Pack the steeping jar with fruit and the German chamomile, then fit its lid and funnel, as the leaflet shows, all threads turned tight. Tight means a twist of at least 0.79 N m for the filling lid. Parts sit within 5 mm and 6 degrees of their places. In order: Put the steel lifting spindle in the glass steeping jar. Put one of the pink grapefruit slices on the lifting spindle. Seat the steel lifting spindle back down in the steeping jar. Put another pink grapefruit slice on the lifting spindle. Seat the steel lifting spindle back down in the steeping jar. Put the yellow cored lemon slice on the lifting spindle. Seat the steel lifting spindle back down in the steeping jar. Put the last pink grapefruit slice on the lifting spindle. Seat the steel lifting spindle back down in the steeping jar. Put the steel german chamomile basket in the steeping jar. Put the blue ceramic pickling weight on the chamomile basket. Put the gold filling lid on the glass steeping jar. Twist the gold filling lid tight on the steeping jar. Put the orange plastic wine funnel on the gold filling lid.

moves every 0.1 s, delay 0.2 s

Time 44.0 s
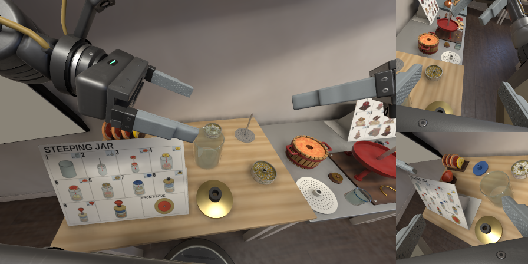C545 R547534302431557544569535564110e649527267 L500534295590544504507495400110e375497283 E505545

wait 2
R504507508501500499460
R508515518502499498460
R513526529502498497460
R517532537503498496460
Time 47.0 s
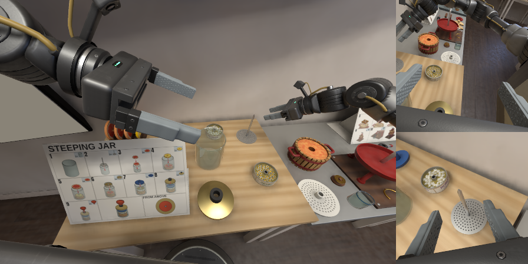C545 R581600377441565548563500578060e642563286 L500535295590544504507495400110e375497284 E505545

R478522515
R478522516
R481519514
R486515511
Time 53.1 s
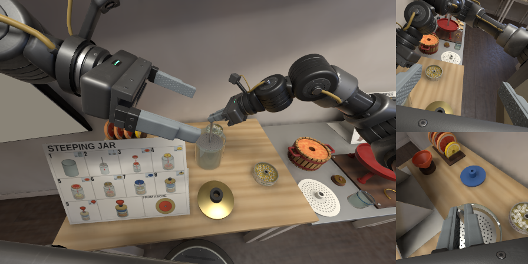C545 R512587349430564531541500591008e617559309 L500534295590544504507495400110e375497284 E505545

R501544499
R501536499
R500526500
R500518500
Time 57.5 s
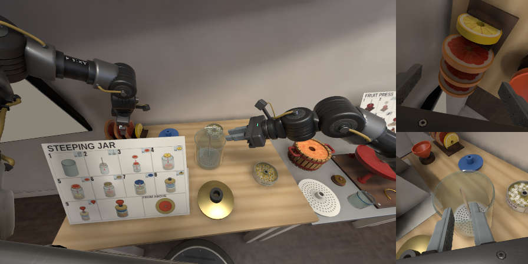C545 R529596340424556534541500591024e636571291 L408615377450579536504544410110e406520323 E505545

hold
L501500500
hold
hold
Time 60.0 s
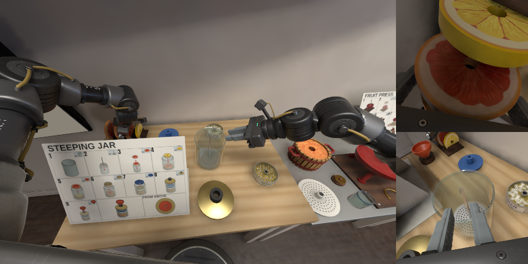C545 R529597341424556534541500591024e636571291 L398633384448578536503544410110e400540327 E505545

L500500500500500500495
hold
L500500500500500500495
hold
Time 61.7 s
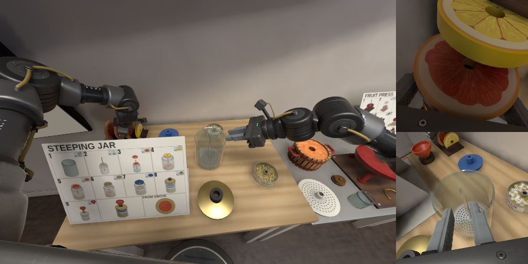C545 R529597341424556534541500591024e636571291 L398633384449578536503544410097e400540326 E505545

L500476500
L501460500
L503451498500500499500
L509444497499501497500
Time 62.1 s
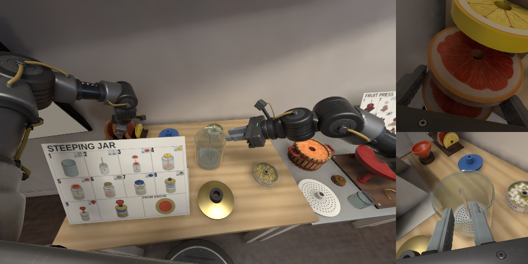C545 R529597341424556534541500591024e636571291 L398622384449578536503544410097e399535325 E505545

L517446495497503494500
L529454492495505490500e496467486
L538466488493506486500e499467486
L546479486492507484500e500475489
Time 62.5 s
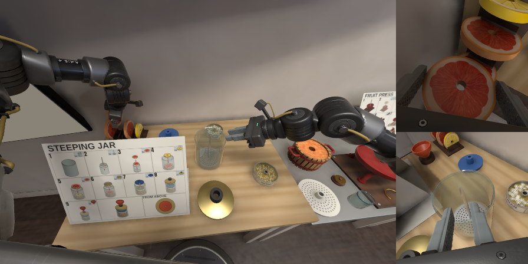C545 R529597341424556534541500591024e636571291 L406603381459584535503540408097e396522320 E505545

L548489485492508483500e498486492
L549496485492508482500e495496495
L549498485492509482500
L549498485492509482500
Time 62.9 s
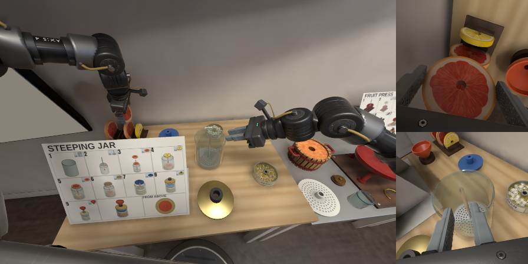C545 R529597341424556534541500591024e636571291 L422599377479593530501531405097e396515316 E505545

L549498484492508482500
L550498484492508482500
L549497484492508482500
L550497484492508482500
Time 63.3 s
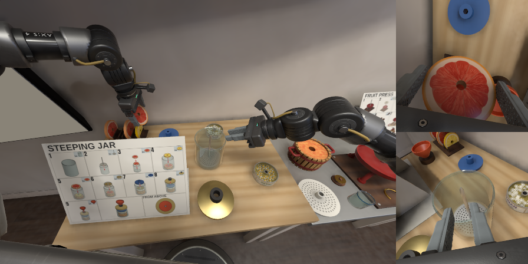C545 R529597341424556534541500591024e636571291 L441598371504598521496521402097e394517316 E505545

L549496484492508482500
L549496484492509482500
L549496484492508482500
L549496483492508482500
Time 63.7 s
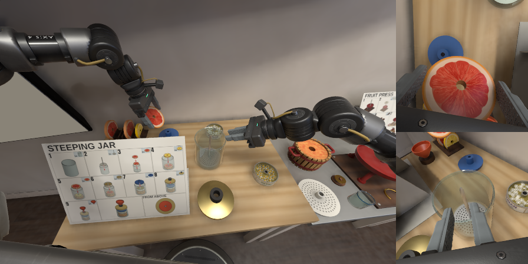C545 R529597341424556534541500591024e636571291 L462596364531595508488512401097e394521318 E505545

L548496484492508482500
L548497484492509482500
L548498484492508482500
L548500484492508482500
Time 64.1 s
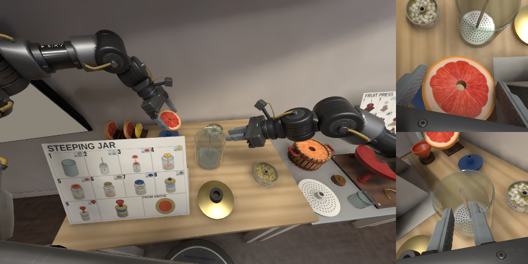C545 R529597341424556534541500591024e636571291 L478594358550587495480506402097e395528321 E505545

L547501484492508482500
L547504484492508482500
L546505485492508482500
L544507485492508483500
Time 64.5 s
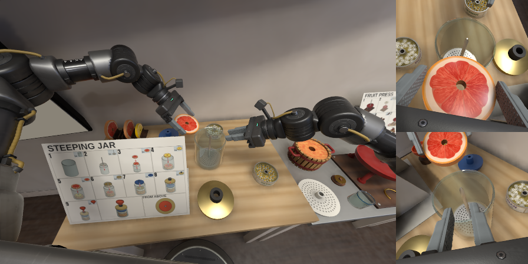C545 R529597341424556534541500591024e636571291 L499595351568570479469501405097e399538326 E505545

L542508486493507483500
L535508488494506486500
L526507491495504489500
L514503495497503494500
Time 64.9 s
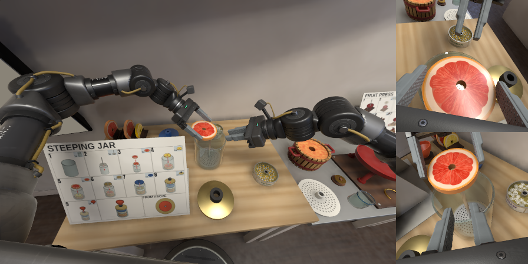C545 R529597340424556534541500591024e636571291 L514598346578552466460500408097e406551330 E505545

L505502498
hold
hold
L500507500
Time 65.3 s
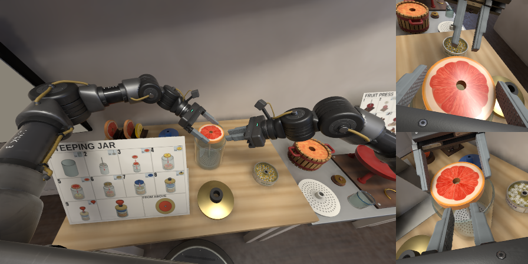C545 R529597341424556534541500591024e636571291 L516598346579549464459499409097e408555330 E505545

R499500500 L499515500
R492503504 L499520500500499499500
R482506508 L499519500
R472510513 L499516500
R467511515 L500513501
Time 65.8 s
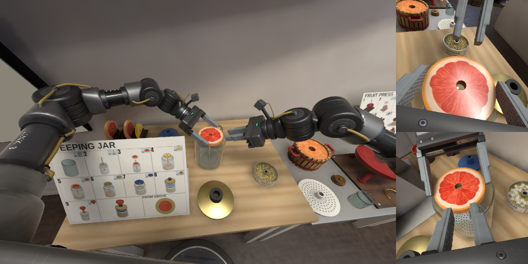C545 R527597341424556534541501591024e633572294 L516604346580549464459500409097e408559330 E505545

R471510514 L500508500
R478508510 L500503499
R488504505
hold
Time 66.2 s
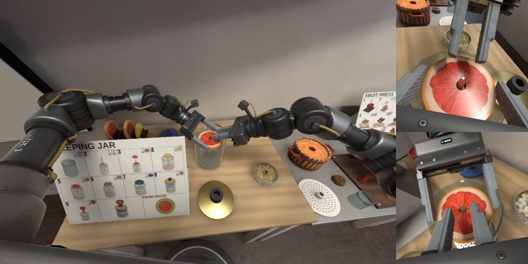C545 R516601347424556533541501591024e624576301 L516609346580548465460500409097e409561330 E505545

hold
hold
R500500500
hold
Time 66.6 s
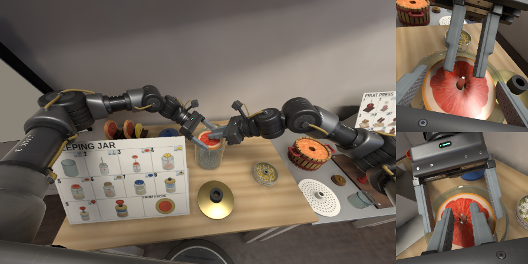C545 R514602348424556534541500591024e623576302 L516608346580549465460500409097e409561330 E505545

R498503500
R497506500
R496508500
R497507500
R498505500
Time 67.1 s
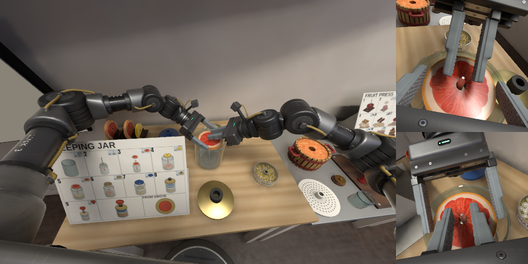C545 R513604348424556534541500591024e622578302 L516608346580548465460500409097e409561330 E505545

hold
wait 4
R500499498
hold
hold
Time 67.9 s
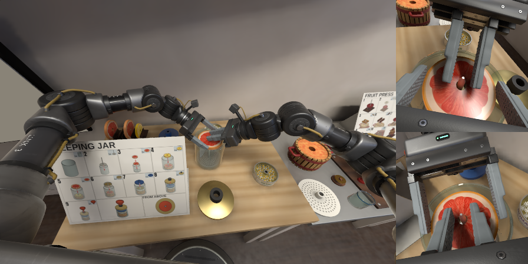C545 R512605348424556534541500591024e621579302 L516608346580548465460500408097e409561330 E505545

hold
R500499500500500500476
hold
hold
hold
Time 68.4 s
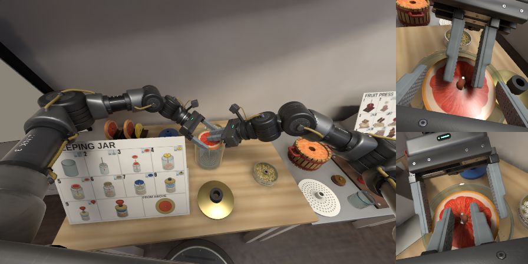C545 R512605348424556534541500591022e621578302 L516608346580548465460500408097e409561330 E505545

hold
hold
R499498499
R500489499
R500478499
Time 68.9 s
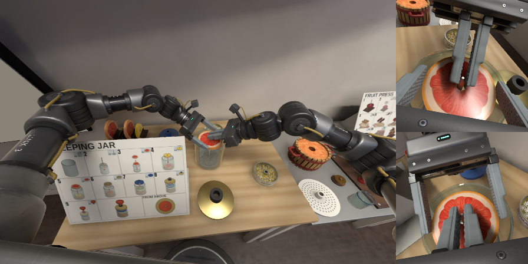C545 R512605348424556534541500591008e621578302 L516608346580548465460500409097e409561330 E505545

R500464500 L500497499
R499454500 L500495499
R499448500 L500494499
R500449499 L499494499
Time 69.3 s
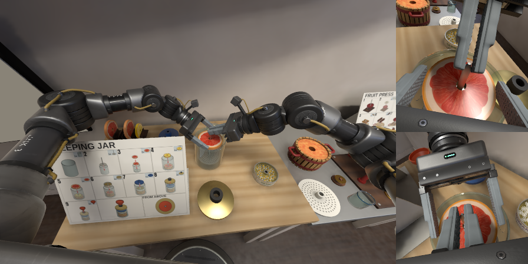C545 R512591348424556534541501591008e621570305 L516607346580548465460500409097e409560330 E505545

R500455499 L500494500
R500464500 L500494500
R499474500 L500496500
R500482500
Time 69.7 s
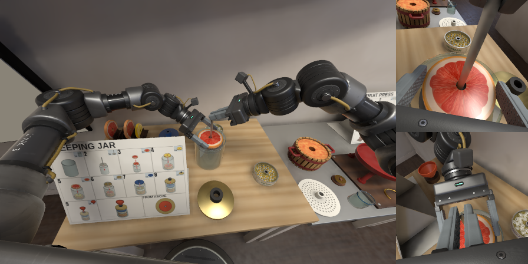C545 R512576348424556534541500591008e620558307 L516606346580548465460500408097e409559330 E505545

R500490499
hold
hold
hold
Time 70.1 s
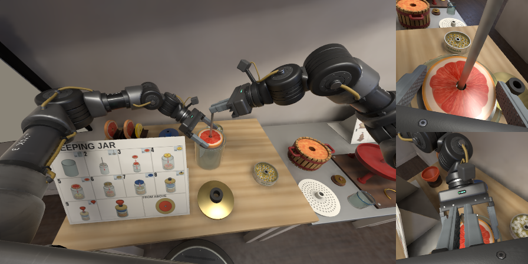C545 R512571348424556534541501591008e619554308 L516605346580548465460500408097e408559330 E505545

L500500499500500500513
hold
hold
R500499500
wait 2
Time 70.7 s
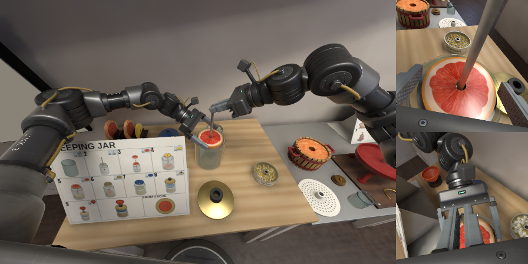C545 R512571348424556534541500591008e619554308 L516605346580548465460500409110e408559330 E505545

R500506500 L497497501
R500517500 L492493504
R500532500e505521496 L487488506
R500544500 L485487507
R500551500 L485486506
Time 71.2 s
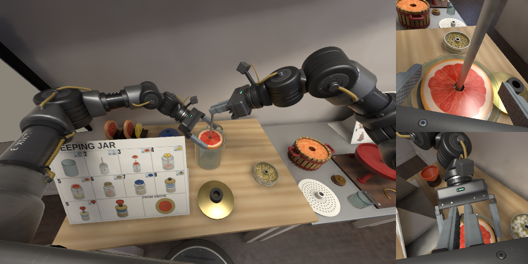C545 R512575348424556534541500591008e620558307 L514604347580548465460500408110e407558330 E505545

R500552499 L485486507
R500547499 L485486507
R500537499 L485487506
R499524500 L489491504
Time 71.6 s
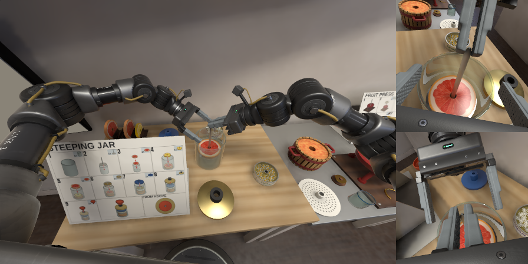C545 R512597348424556534541500591008e621572304 L507597350580548465460500408110e403554328 E505545

R500517500 L494494502
R500510499
R501505499
hold
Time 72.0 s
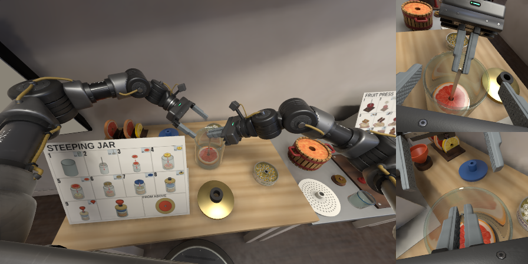C545 R512604348424556534541500591008e621578303 L504595351580548465460500409110e401552328 E505545

hold
hold
R500501500500500500516 L492503502502499504500
L483505505503497507500
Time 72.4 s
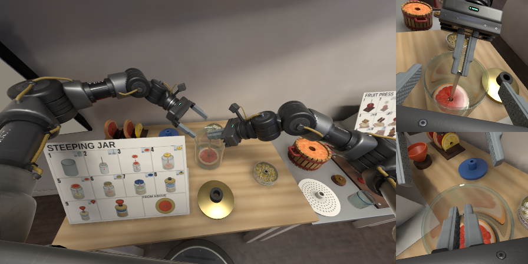C545 R512605348424556534541500591008e621578302 L505595351580548465460500409110e401552328 E505545

L472507508505495512500
L465509509506493514500
L459510511508492517500e482471489
R501499499 L457510510508492517500
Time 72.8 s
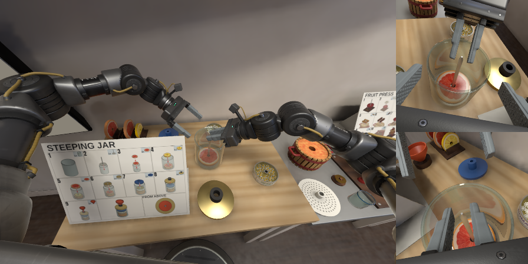C545 R512605348424556534541500591024e621578302 L493598354573563474467500406110e397546326 E505545

R508494496 L457509511508492518500
R518488491 L457510511507492518500
R530481487 L458510511508492518500
R537480483 L457510511508492518500
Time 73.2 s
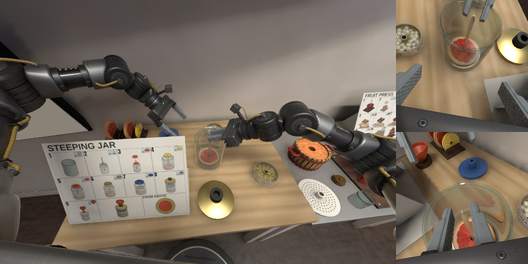C545 R515603346424556534541500591024e624577301 L479602358561578487476503403110e391537321 E505545

R535483484 L456509511508492518500
R526489487 L456508511508492517500
R514494494 L456508511508492517500
L456509511507492518500
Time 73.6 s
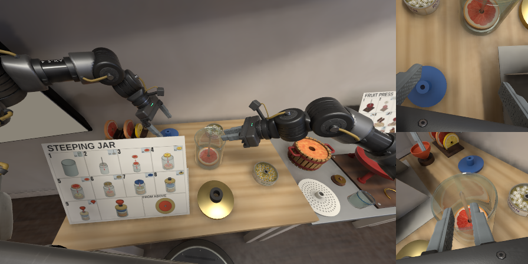C545 R529597341424556534541500591024e635572292 L459606363539592504486510401110e388531318 E505545

L456508512507492518500
R500500500 L456508511508492518500
L455508511508492518500
L456507510508492517500e502491498
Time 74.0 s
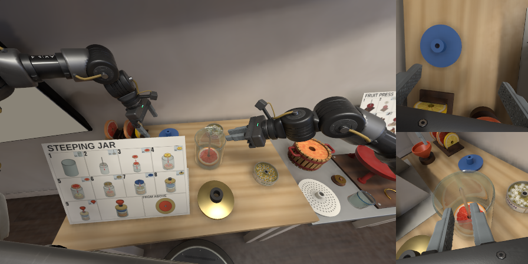C545 R529596340424556534541500591024e636572291 L444609366518597515493516402110e387527316 E505545

L456506510508492517500
L456506510508492517500
L455506510508492518500
L456506510507492518500
